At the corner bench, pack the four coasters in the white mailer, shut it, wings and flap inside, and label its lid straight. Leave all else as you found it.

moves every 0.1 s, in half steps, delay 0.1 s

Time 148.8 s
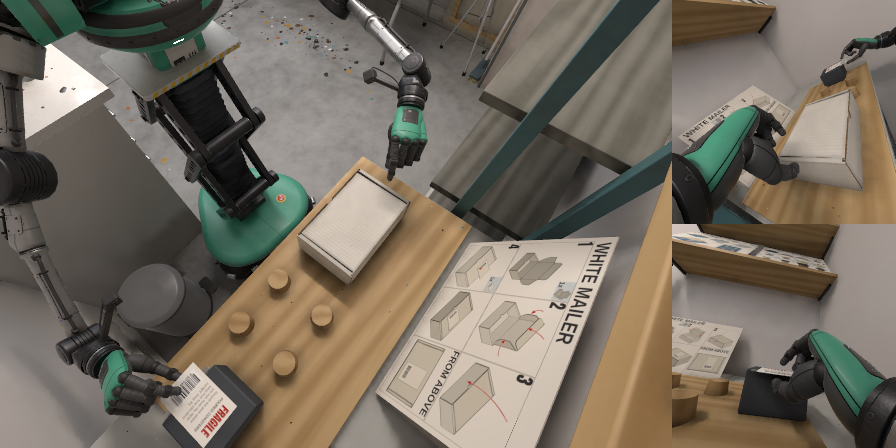C564 R434655245593531480520412456013t515527624i515567625m506544574r490540566l479539560e362618328 L534646356485586451510550586033t515486624i515421625m506456574r490460566l478461560e507616473

Rt500505500i500497500
hold
Rt500504500i500497500
Rt500503500i500497500
Rt500503500i500497500
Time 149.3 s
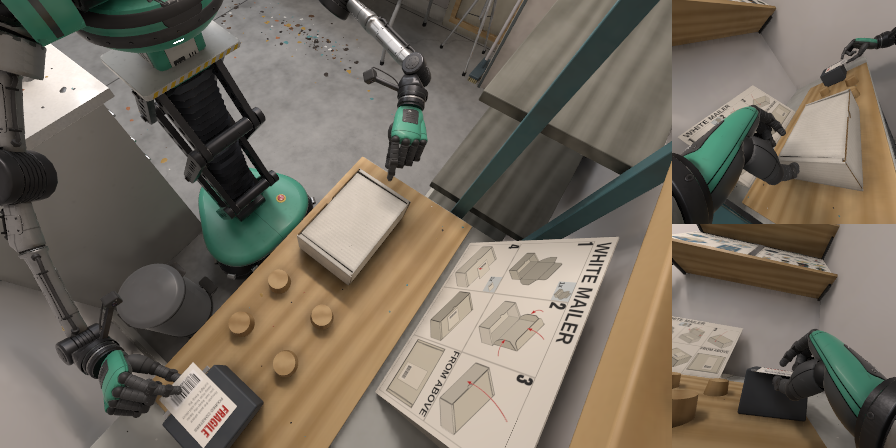C564 R434655245593531480520412456007t515532624i515564625m506543574r490540566l479539560e362618328 L535646356485586451510550586033t515486624i515421625m506456574r490460566l478461560e507616473

Rt500503500i500496500
Rt499503500i500496500
Rt499503500i500496500
Rt500503500i501496500
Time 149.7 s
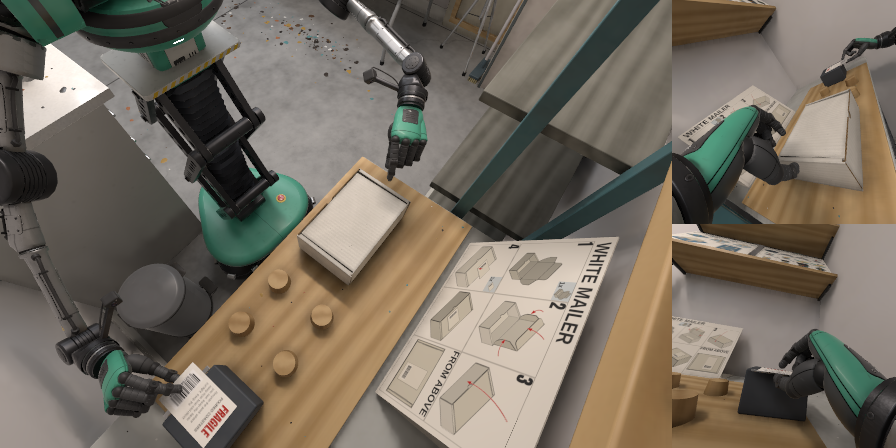C564 R434655245593531480520413456001t515535624i516560625m506543574r490540566l479539560e362618328 L535646356485586451510550586033t515486624i515421625m506456574r490460566l478461560e507616473

Rt500504500i500496500
Rt500504500i500496500
Rt500504500i500496500
Rt500504500i500496500
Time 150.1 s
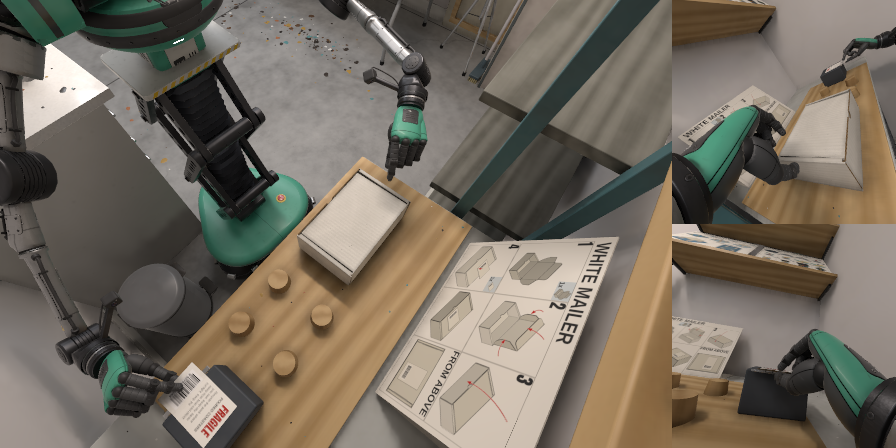C564 R434655245593531480520412456000t515539624i516555625m506543574r490540566l479539560e362618328 L534646356485586451510550586033t515486624i515421625m506456574r490460566l478461560e507616473

Rt500502499i500497499l500500499
Rt501506497i501493497m500500498r500500498l500500498
Rt502510495i502490495m500500497r500500497l501500497
hold
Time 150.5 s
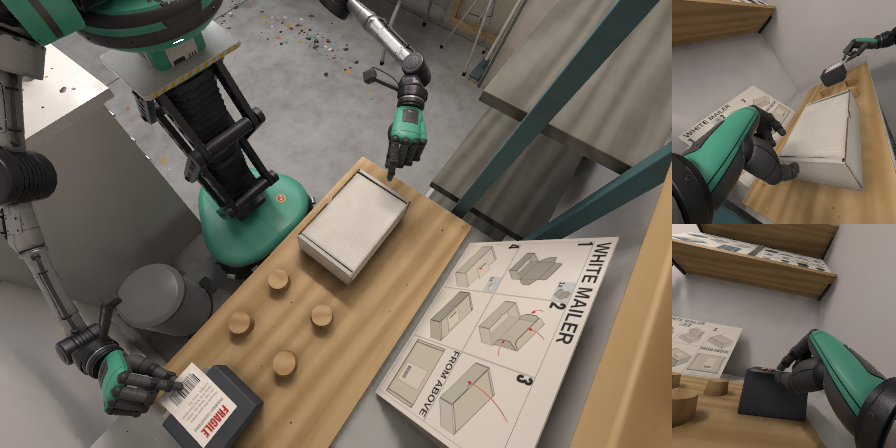C564 R434655245593531480520412456000t515540624i516554625m506543574r490540566l479539559e362618328 L534646356485586451510550586033t515486624i515421625m506456574r490460566l478461560e507616473

Rm500500497r500500497l501500497
Rt501509497m500500497r500500497
Rm500500497l500500498
Rm500500497r500500497l500500498
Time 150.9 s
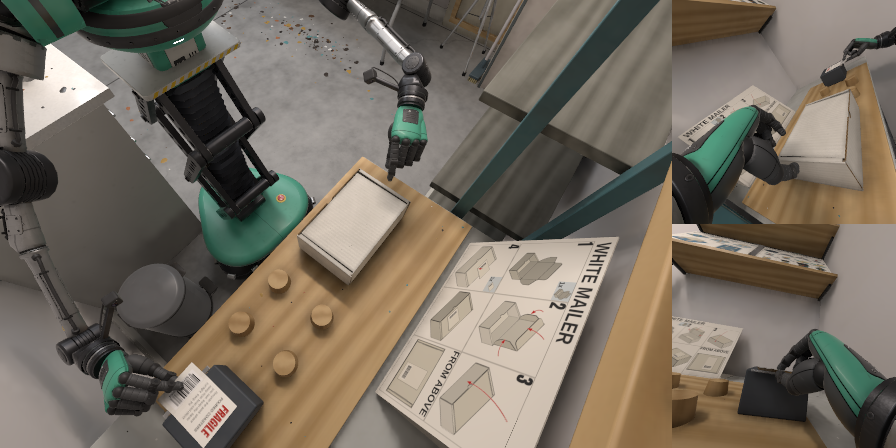C564 R435655245593531480520412456000t515542623i517553625m506544570r490540562l479539556e363618328 L535646356485586451510550586033t515486624i515421625m506456574r490460566l478461560e507616473

hold
R497494501m500500497r500501497l500501498
R498464499
R496430499t502509497m500500497l500501498
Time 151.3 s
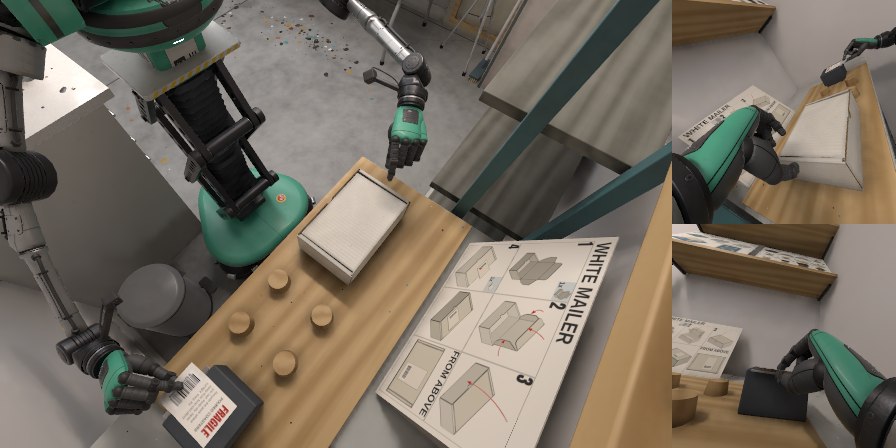C564 R435654245593531480520412456000t515542623i517553625m506544567r491540559l479540554e362618328 L535646356485586451510550586033t515486624i515421625m506456574r490460566l478461560e507616473

R499410504m500500497r499501498
R504412514
R527430534498500499500m500501498r499501499l500501499e445462501
R550450554
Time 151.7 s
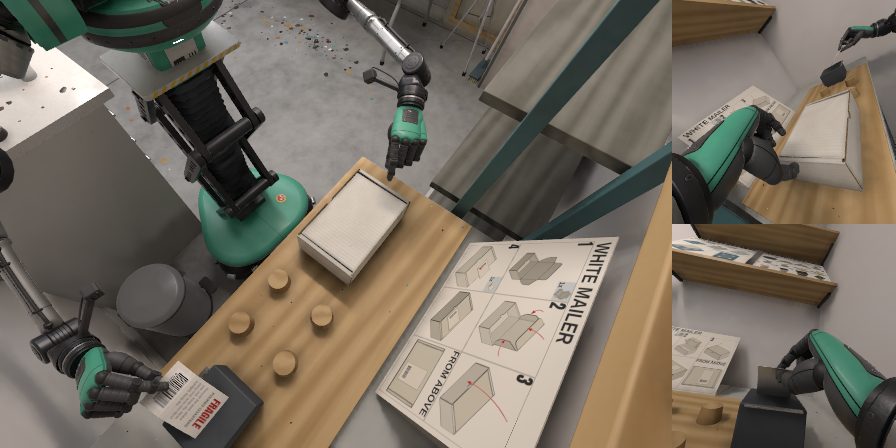C564 R435638246593531480520413456000t515542623i517553625m506544563r490541557l479541552e347610328 L534646356485586451510550586033t515486624i515421625m506456574r490460566l478461560e507616473

R564474569r500502499
R567488577
R568496581
R569498579
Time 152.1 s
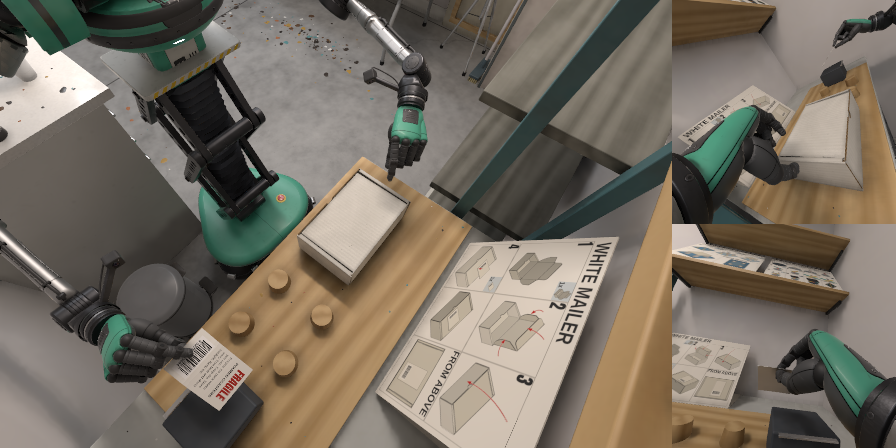C564 R447632259593532480520413456000t515542623i517553625m506545563r490543556l478542551e341608330 L535646356485586451510550586033t515486624i515421625m506456574r490460566l478461560e507616473

R569498579
R571498580
R571498580
R569500579
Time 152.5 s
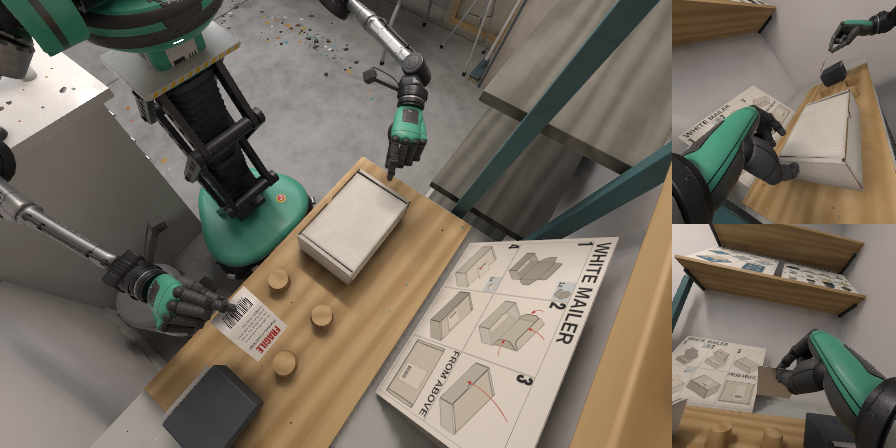C564 R462632277593532480520413456000t515542623i517553625m506545563r490543556l478542551e343618335 L534646356485586451510550586033t515486624i515421625m506456574r490460566l478461560e507616473

R569498577e538556540
R569498577e544556544
R569498579e550556552
R569498579e556556560
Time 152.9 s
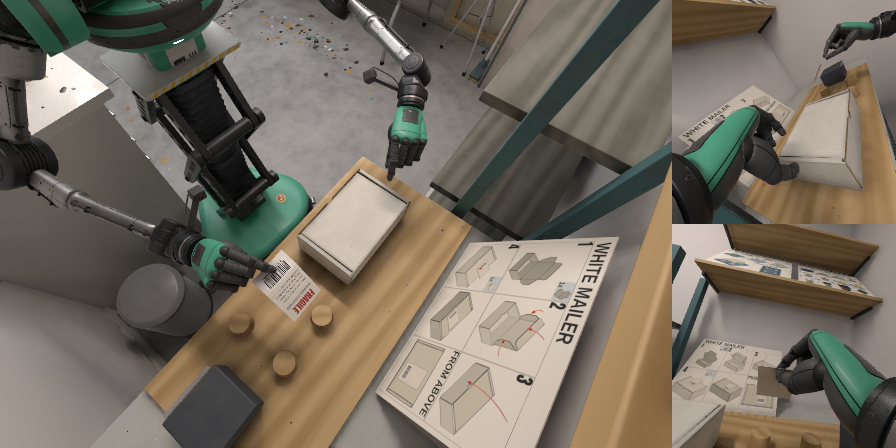C564 R477632294593532481521413456000t515542623i517553625m506545563r490543556l478542551e350630344 L534646356485586451510550586033t515486624i515421625m506456574r490460566l478461560e507616473

R571498580e561552564
R571500580e564544567 L497500495
R569498579e566536568 L491500476501500498500
R569500579 L483500455501502498500
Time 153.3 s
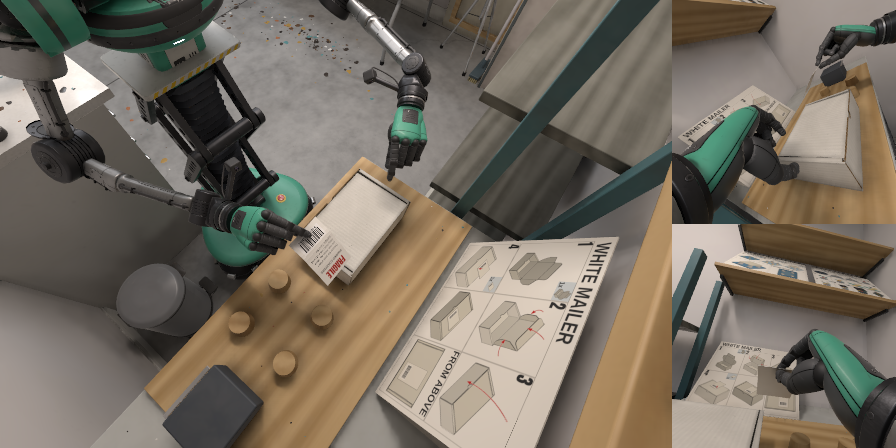C564 R492632311593532481521413456000t515542623i517553625m506545563r490543556l478542551e363641358 L534646356485586451510550586033t515486624i515421625m506456574r490460566l478461560e507616473

R567506577 L478502444501502496500
R560514572 L477500442501502496500
R535530554 L476502444
R508546532 L476500444501500496500
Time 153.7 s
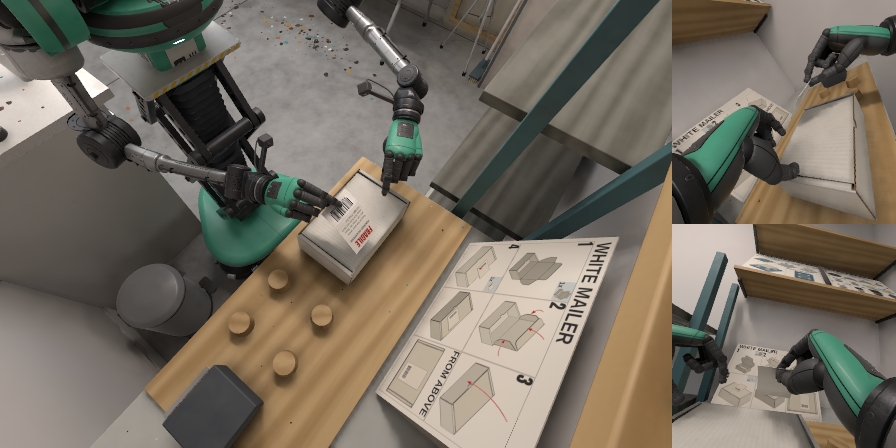C564 R506634327593532481521413456000t515542623i517553625m506545563r490543556l478542551e376646372 L531646345486587452513549586033t515486624i515421625m506456574r490460566l478461560e507616464

R491550516t503509497i501491497 L476500444501502496500
R487546508 L474500443501502496500
R489540507501500498500 L476502444
R494532506 L478502444499500496500
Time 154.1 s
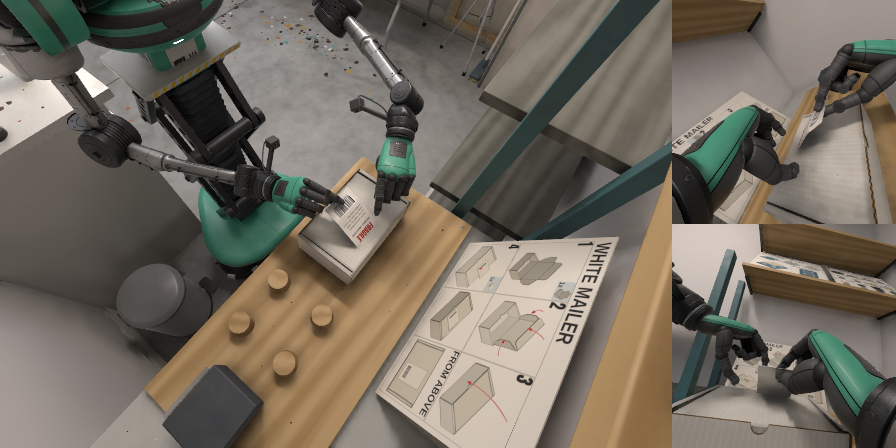C564 R505645332593532481521413456000t515542623i517553625m506545562r490543556l478542551e374645371 L525647332487588454515548586033t515486624i515421625m506456574r490460566l478461560e505615450

R497518503 L478500444499502496500
R497506501 L476500444501502496500
L476500444e486482447
L479500449501500496500e485480451
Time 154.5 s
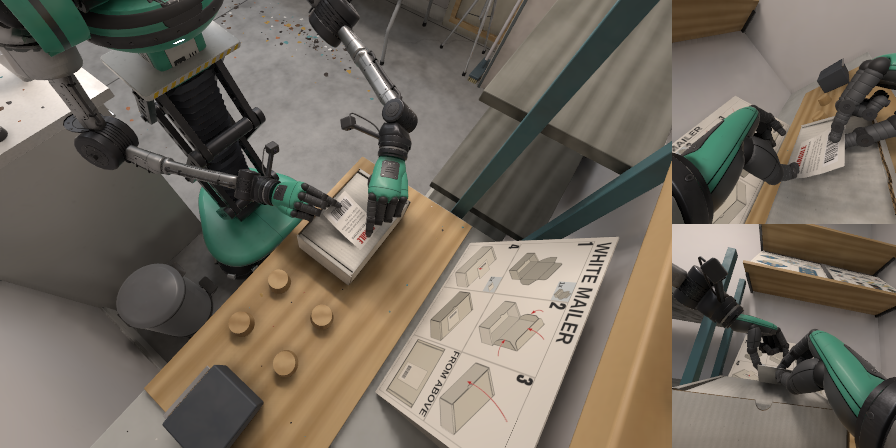C564 R505648333593531481520412456000t515542623i517553625m506545562r490543556l478542551e374645370 L521647321489588454517547586033t515486624i515421625m506456574r490460566l478461560e502613441

L487500468e489488469
Le496496488
L500500500498500499500
hold
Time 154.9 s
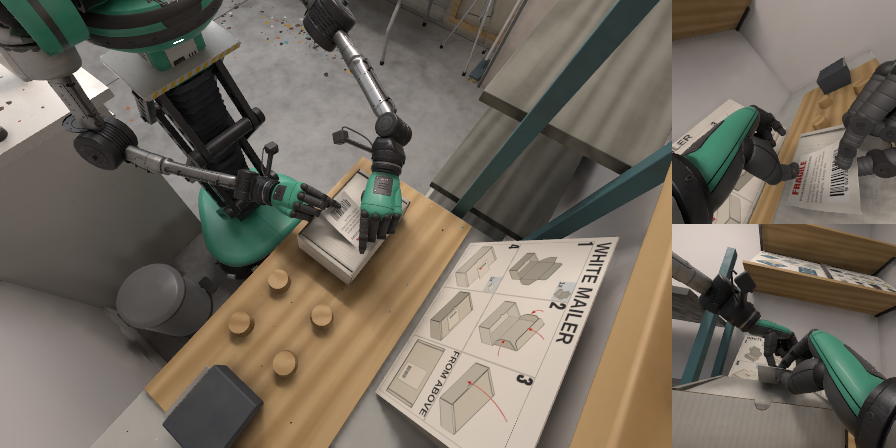C564 R504648333593531481520413456000t515542623i517553625m506545562r490543556l478542551e374645370 L519647314490589455518546587033t515486624i515421625m506456574r490460566l478461560e500611434

hold
R500500500
hold
R501500498500498500500 L500502500
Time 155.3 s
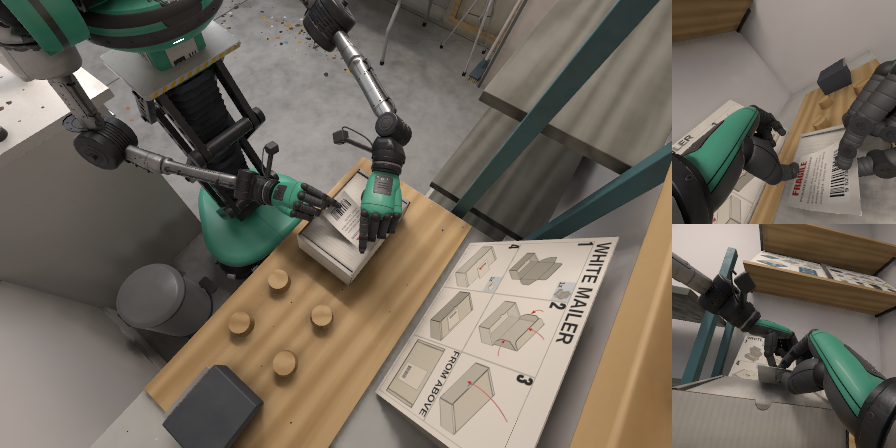C564 R505648333593531481520413456000t515542623i517553625m506545562r490543556l478542551e374645370 L519647314490588454518547586033t515486624i515421625m506456574r490460566l478461560e500611434

R502498494500494500500 L501508503
R502500494500492500500 L500518500
L500528500
R500500500 L498530499
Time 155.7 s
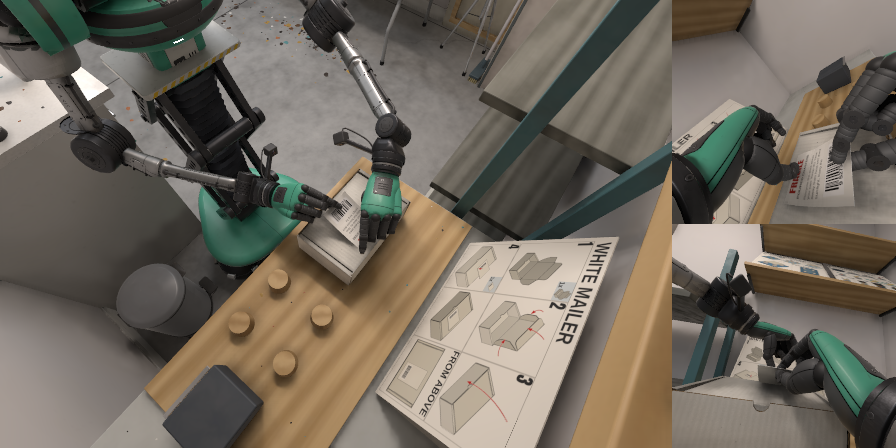C564 R505648332594531484522412457000t515542623i517553625m506545562r490543556l478542551e373644366 L519649314490588454518547586033t515486624i515421625m506456574r490460566l478461560e499611434

L499524502
L499522502
Lt499505501
L499518497t499508501
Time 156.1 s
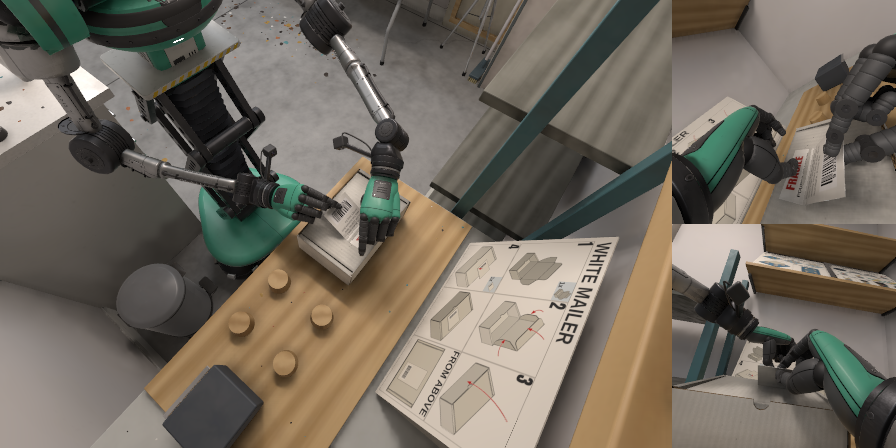C564 R505648332594531484522412457000t515542623i517552625m506545562r490543556l478542551e374644366 L519652314490588454518547586027t516480623i515421625m506456574r490460566l478461560e498612433

Lt498509502
Lt498511502
Rt502505499i501496499 Lt497512502
Rt500501500i500499500 Lt497513501
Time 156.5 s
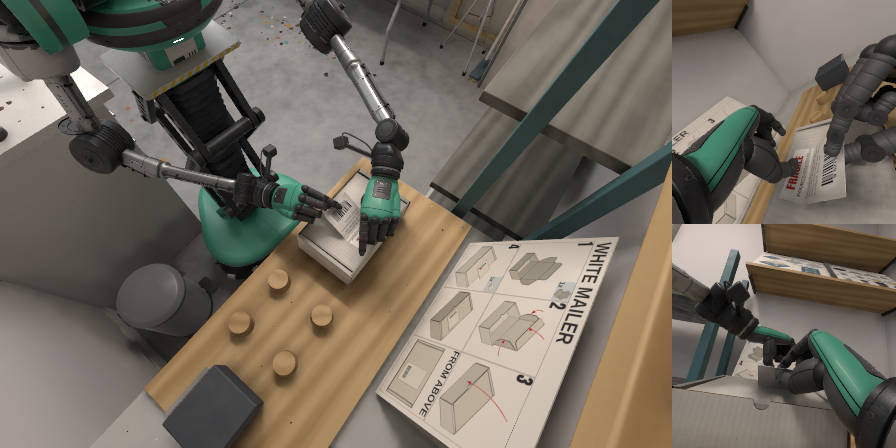C564 R505648332594531484522412457000t515542623i517553625m506545562r490543556l478542551e374644366 L519651314490588454518547586027t516480624i515421625m506456574r490460566l478461560e498612433

Rt500499500i500501500 Lt497514501
Rt500498500i500502500
Rt501498500i500503500 Lt497515500
Rt501498500i499504500 Lt497516500
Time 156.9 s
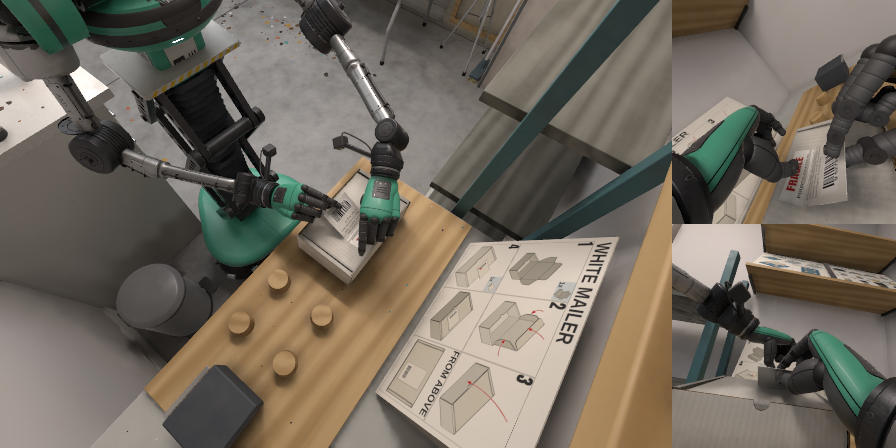C564 R505648332594531484522412457000t514539624i517553625m506545562r490543556l478542551e373644366 L519651314490588454518547586028t516481624i515421625m506456574r490460566l478461560e498612432

Rt501493500i499507500m500499504r500499504l500499503
Rt502492500 L500522500t497517500
Rt502491500i499505501m500499508r500498507l501498506 Lt497517500
Rt502493500i499503500m500500505r500500504 Lt498518500
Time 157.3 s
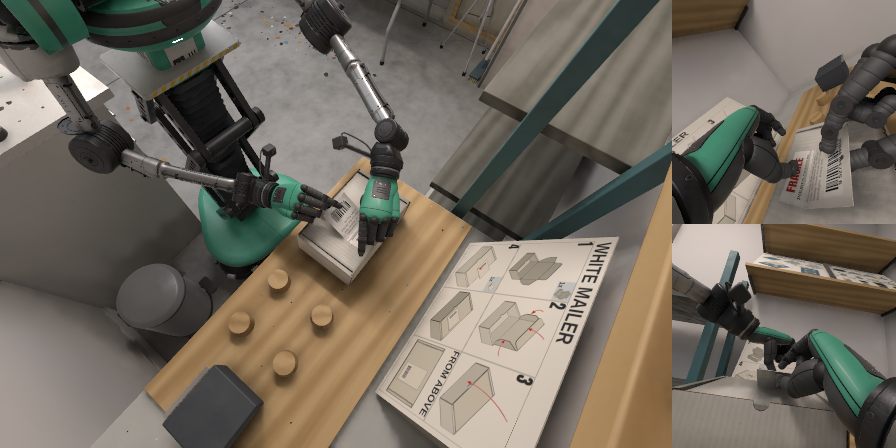C564 R505648332594531484522412457003t514534624i516560625m506544565r490542559l478541553e373644366 L518651314490588454518547586029t515482624i515421625m506456574r490460566l478461560e498612432

Rt503495500m500500503r500501503l500500503 Lt498518500
Rm500500502r500500502l500500502 Lt498519500
Rt503499500m500500502l500500502
Rt503501500m500500502 Lt498519499
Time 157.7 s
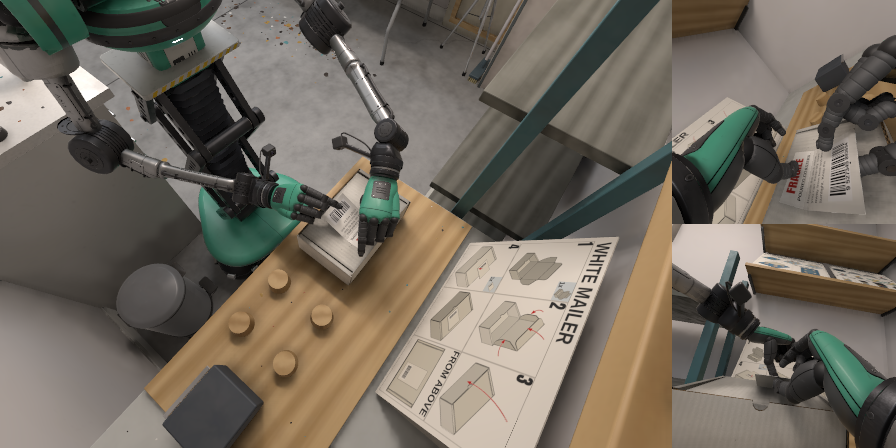C564 R505648332594531484522412457011t514527624i515562625m506544570r490542563l478540558e373644366 L518651314490588454518547586030t515483624i515421625m506456574r490460566l478461560e498612432

Rm500500502r500499501 Lt498519499
R500500500t503502501m500500502r500499501 Lt498520499
R494498504t503502501m500500502r500499501
R489498507t503503500r500500501
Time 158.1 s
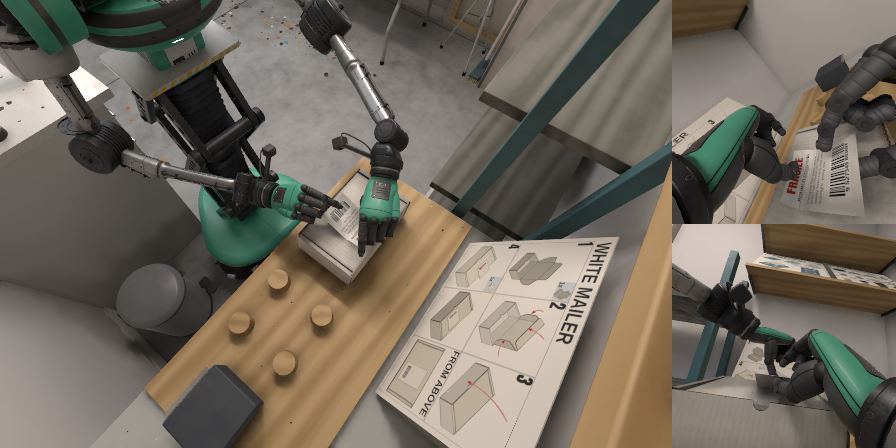C564 R505648332594531484522412457010t515528624i515563625m506543573r490541565l478540559e373644366 L518651314490588454518547586031t515484624i515421625m506456574r490460566l478461560e498612432

R486496510t503504500r500500501
R489496509500500500500t504505499
Rt505505499
Rt504505499 Lt495517499
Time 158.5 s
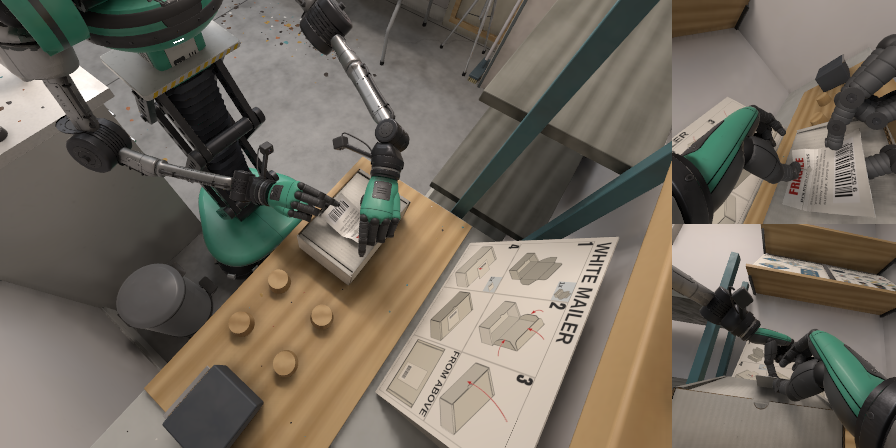C564 R503648334594531484522412457010t513528625i515563625m506543574r490540566l478540559e371644367 L519651314490588454518547586032t517486624i515421625m506456574r490460566l478461560e498612432

R497498503t504505499 Lt494517499
Rt504505499 Lt494516499
Rt505504499 Lt494515499
R489496507 L496522507t494514499
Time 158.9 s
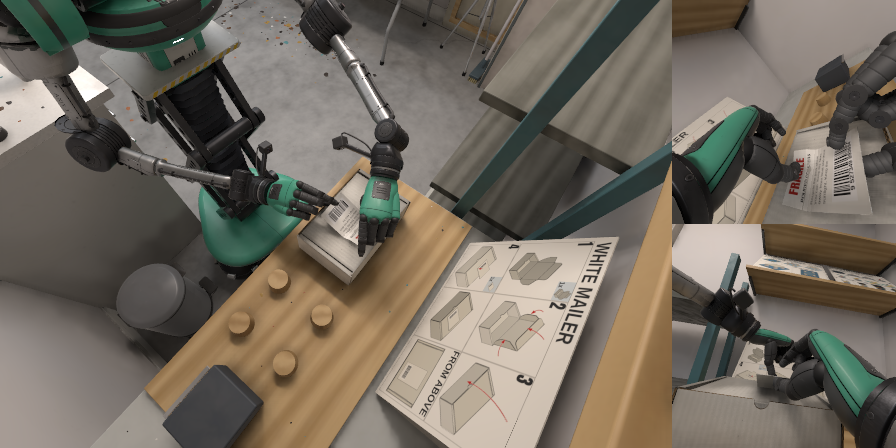C564 R502647334594531484522412457008t514530625i515563625m506543574r490540566l478540559e371645368 L518651314490588454518547586033t517486624i515421625m506456574r490460566l478461560e498612432

R470490520 L487516513t494513499
R451482520497498503500 L480512521t495512500
R438474503492496510500t502502499 L474510523t496509500
R436470477487494515500t498499500 L471510524t500509500
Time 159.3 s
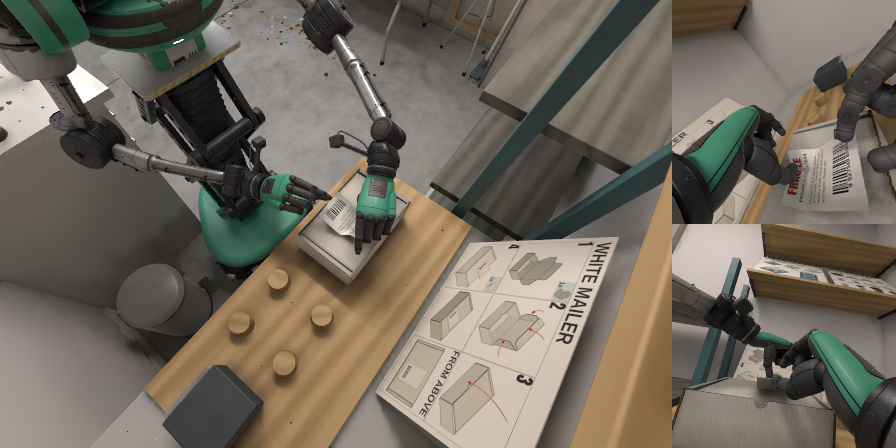C564 R497646337593532484523412458005t518533624i515563625m506543574r490540566l478540559e365645370 L516651316490588454518547587033t511486622i515421625m506456574r490460566l478461560e499614436

R435466455483492520500t497498500 L472512522t503508500
R435464443480490521500 L472512520t505506500e510510533
R435464441480490521500 L472512520t507505501
R450472454486492518500 L472510520t508504501
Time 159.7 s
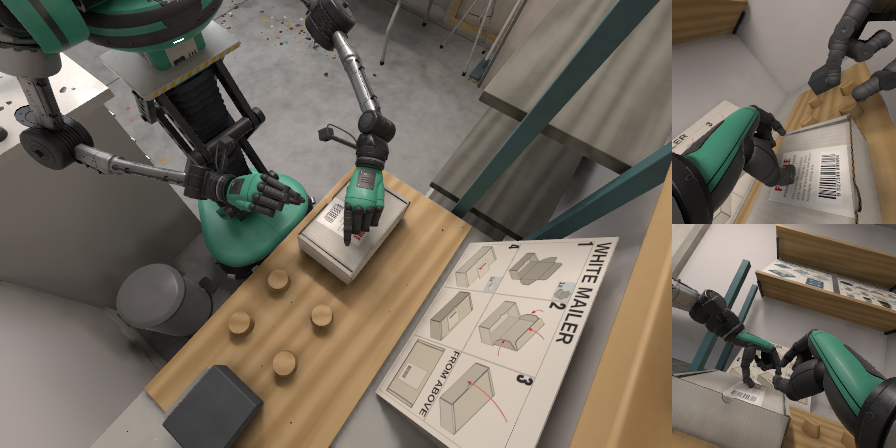C564 R483639329589542485537412470006t516532624i515563625m506543574r490540566l478540559e350639363 L511651320491588454518547586033t509486622i515421625m506456574r490460566l478461560e501616443

R476484477 L470510522t508503501
L470510522t506504501
L472508522
L477508518t503505501
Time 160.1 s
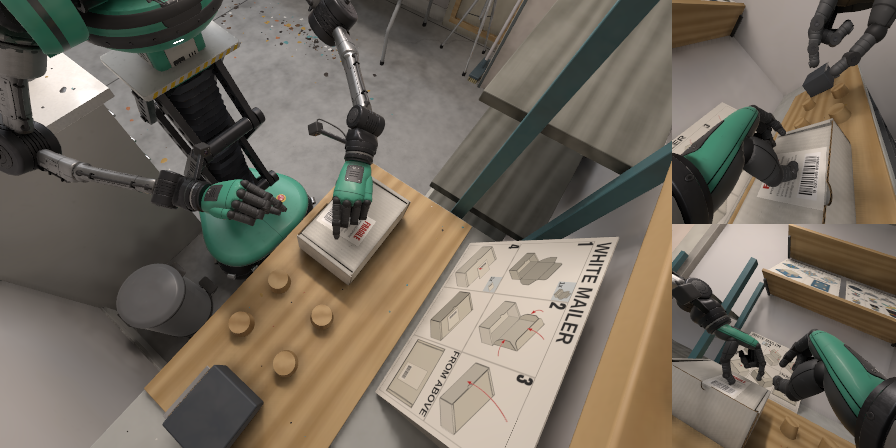C564 R476635323586548485545413477007t516531624i515563625m506543574r490540566l478540559e343633356 L505652324491588454518547586031t516484622i515421625m506456574r490460566l478461560e502618449

Lt502505501
hold
Lt502506502
hold
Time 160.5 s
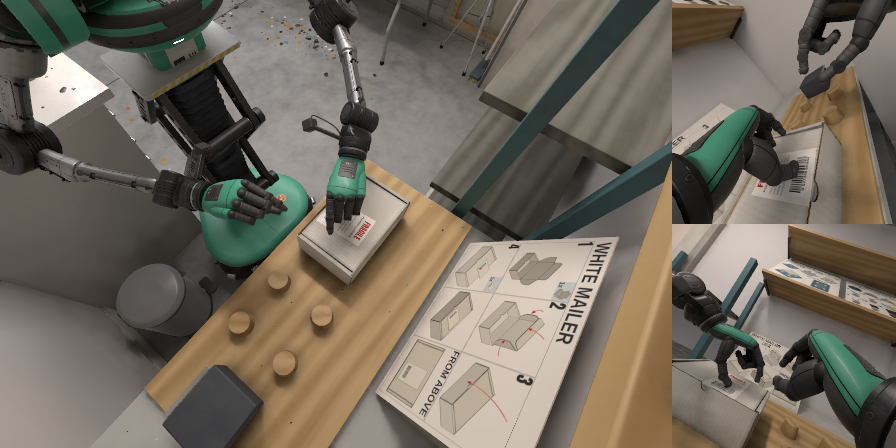C564 R476635323586548485544413477007t516531624i515563625m506543574r490540566l478540559e343633356 L503652326490588454518547586030t516483623i515421625m506456574r490460566l478461560e503618452

L503508497t501506502
L512510489
L520512483t500506501
L526514479t497505500
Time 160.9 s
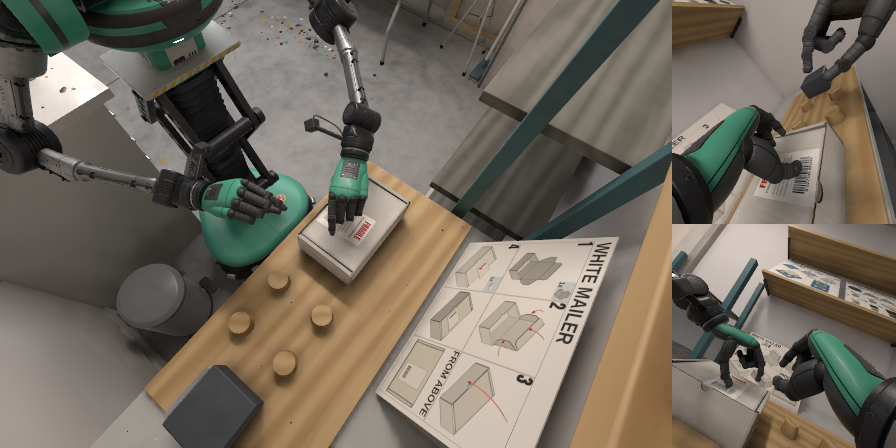C564 R476635324586548485544413477007t516531624i515563625m506543574r490540566l478540559e343633356 L504652325490588454518547586032t521485624i515421625m506456574r490460566l478461560e503618451

L528514480t494506500
L527514482t492506500
L525512483t491507500
L522512484t490508500
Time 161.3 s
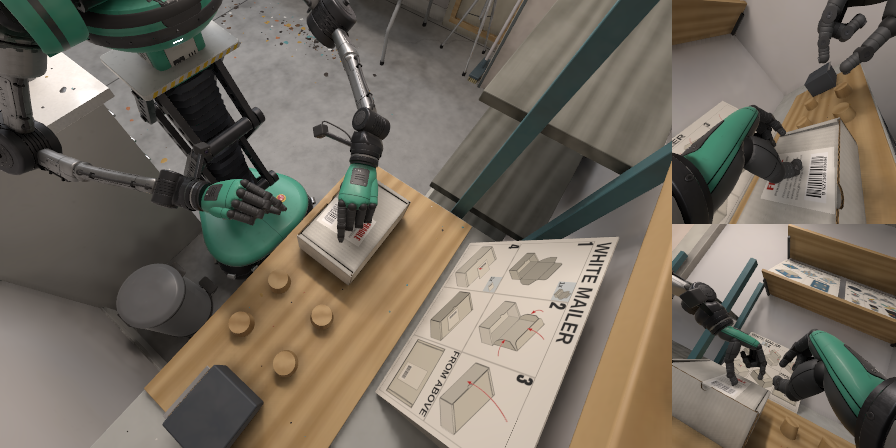C564 R476635323586548485544413477007t516531624i515563625m506543574r490540566l478540559e343633356 L509652321490588454518547586030t521483624i515421625m506456574r490460566l478461560e502617445

L524512485t490508500
L525512483t490509500
L525514483t490509500
L524514485t490509500
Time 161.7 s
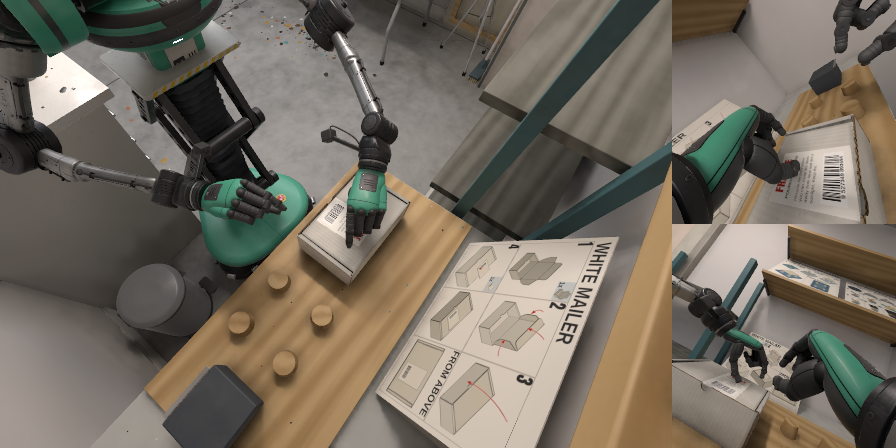C564 R476635323586548485544413477007t516531624i515563625m506543574r490540566l478540559e343633356 L513651318490588454518547586030t517483624i515421625m506456574r490460566l478461560e500615440

L524514485t491510500
L524514485t490510500
L521514488
L513516494t492510500
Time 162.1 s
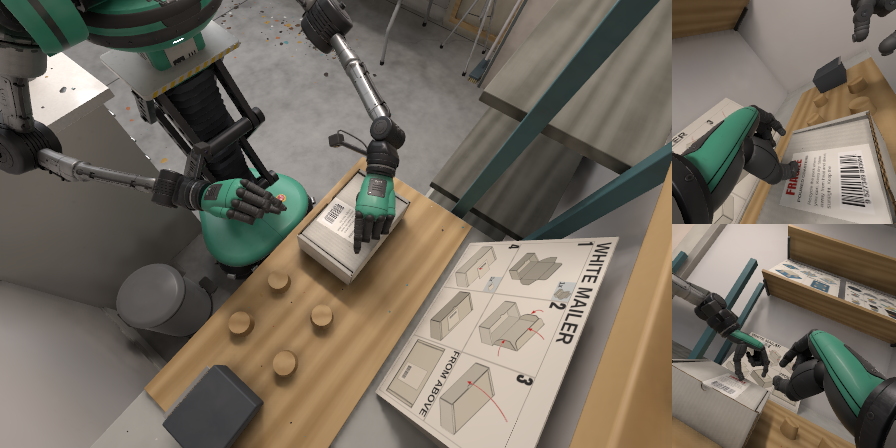C564 R476635323586548485544413477007t516531624i515563625m506543574r490540566l478540559e343633356 L517651315490588454518547586031t515484624i515421625m506456574r490460566l478461560e499613435

Lt492510500
Lt492510500
hold
R503502497 L502516494
L497516489t493511500
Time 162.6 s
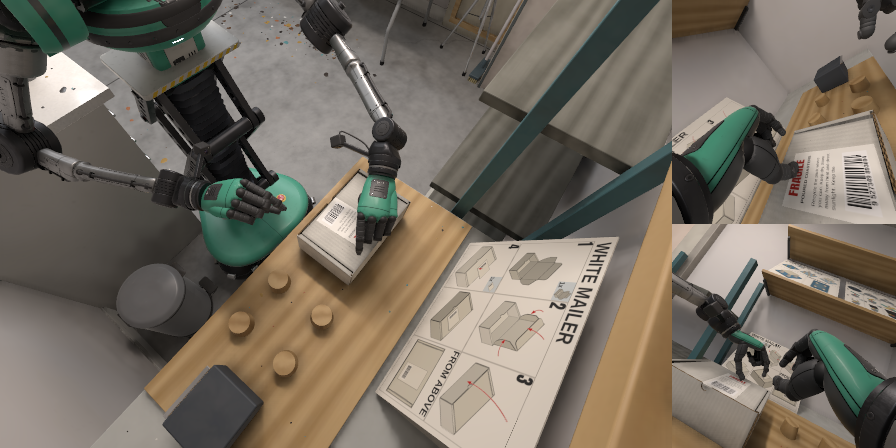C564 R476635324586548485544413477007t516531624i515563625m506543574r490540566l478540559e343633356 L517651315490588454518547586031t515484624i515421625m506456574r490460566l478461560e499613434

L491518482
L488520479
R502502494500500500500 L487522477t495504499
L485524474t498501500
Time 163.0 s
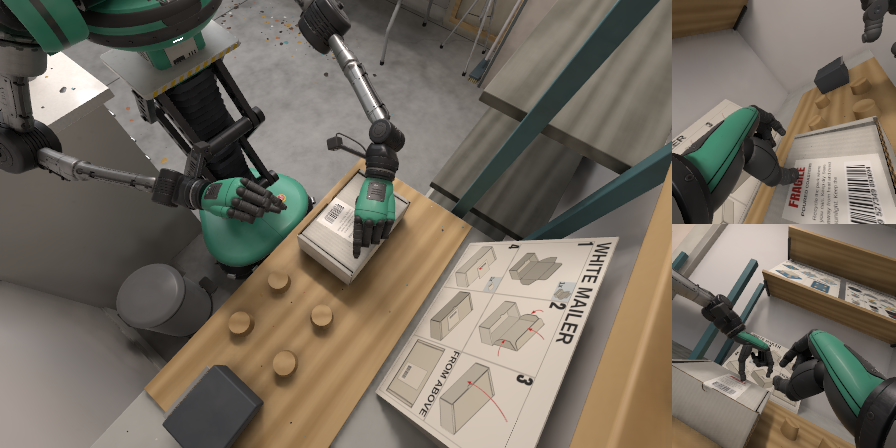C564 R476635324586548485544413477007t516531624i515563625m506543574r490540566l478540559e343633356 L516650312491589455518546587040t510493624i515421625m506456574r490460566l478461560e498611431

R504504495 L486524479t501498500
R504504495 Lt504496501
Lt506496501
Lt507495501
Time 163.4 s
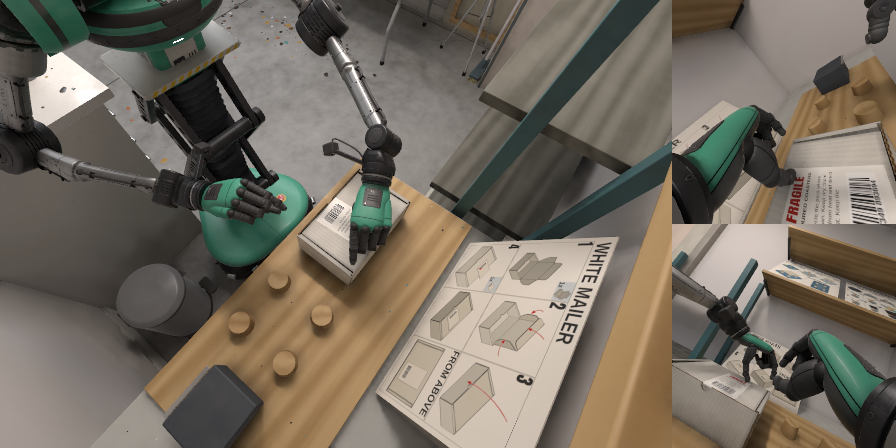C564 R476635324587548485544413478007t516531624i515563625m506543574r490540566l478540559e343633356 L514650309491589455518546587038t507491623i515421625m506456574r490460566l478461560e496610428

L495520496t508496501
R498500493499500502500t500493500i500507500 L495504496t509498501
R493496489500502506500t500487500i500512500 L494476500t509501501
R489492488499502508500t500483500i500517500 L499454521497498501500e532498542
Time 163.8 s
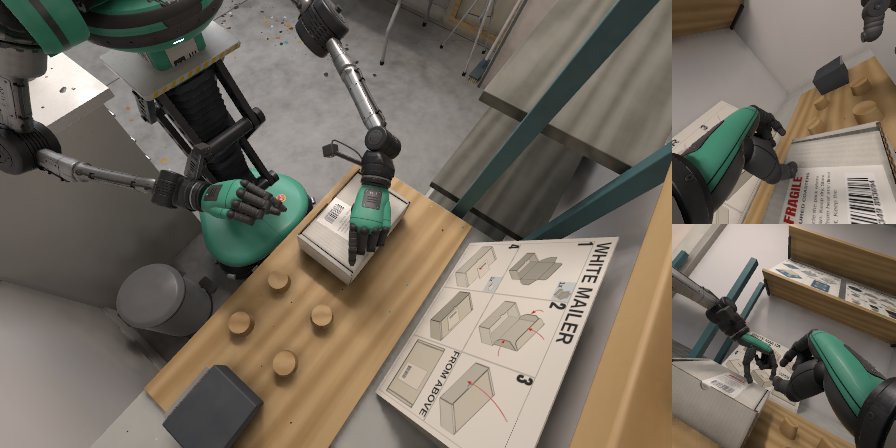C564 R476635323586549485545414478011t515528624i515566625m506544574r490540566l478540559e342633356 L514651309491589455519546587031t515484624i515421625m506456574r490460566l478461560e496611428

R488490492499502508500t500485500i500515500 L507450555496494501500t500501500e550504579
R488490492498502506500 L512464584496490501500t497500500
R488492492498504506500i500504500 L514478599497488503500
R489492490499504508500 L514484604497486501500t498500500
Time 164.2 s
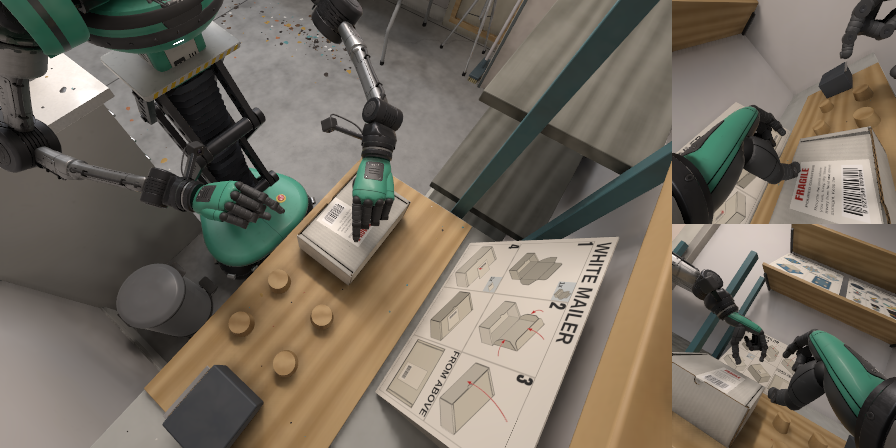C564 R473634320583553483549416478036t515512624i515583625m506544574r490540566l478540559e341634358 L515642321493588452513548587032t516486625i515421625m506456574r490460566l478461560e504612443

R487492487499502508500 L513486601497486501500
R487494487499502508500 L513486601496488501500
R487494489499502508500e503506516 L515486602497488501500
R487492489499502508500e505508518 L514486604497488501500
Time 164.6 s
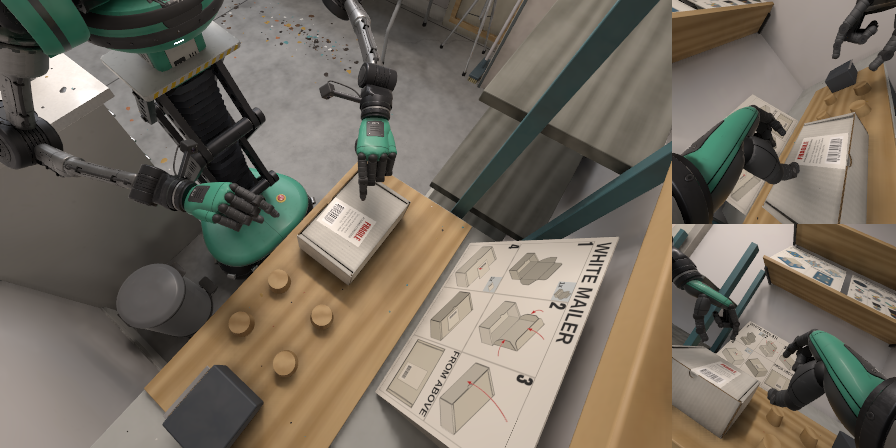C564 R471632318579558481554419477037t515511624i515583625m506544574r490540566l478540559e341634360 L518639343498586450504551586032t515485624i515421625m506456574r490460566l478461560e509612468

R487492489499502508500e503504511 L514486604497488501500
R487492489499504508500e500504506 L515488602497486501500
R487492487499504508500e501504504 L515486602497486501500
R490494491500502506500e503502505 L512490580498490499500
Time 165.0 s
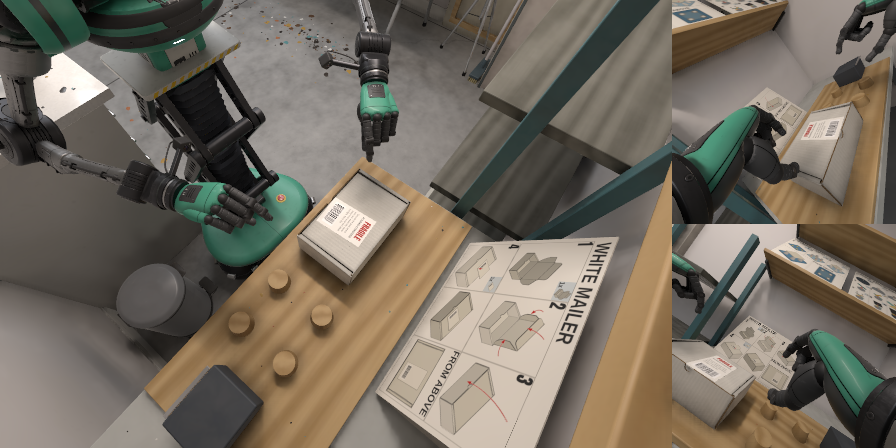C564 R468631316575562480558422476037t515511624i515583625m506544574r490540566l478540559e341635363 L521636364503585448495552585032t515485624i515421625m506456574r490460566l478461560e508607490

Re501500503 L506494540
hold
hold
hold
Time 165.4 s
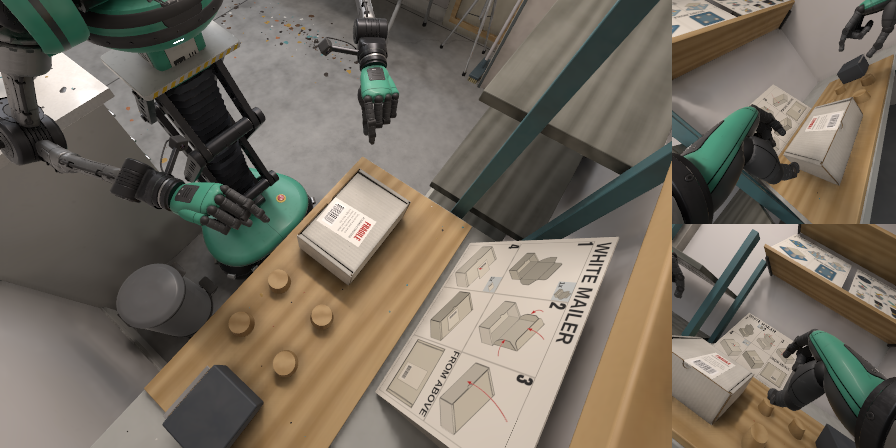C564 R467630315574564479559423476037t515511624i515583625m506544574r490540566l478540559e341636363 L522635372505585447493553584032t515485624i515421625m506456574r490460566l478461560e506601501

hold
hold
R499498502 L501498503
hold
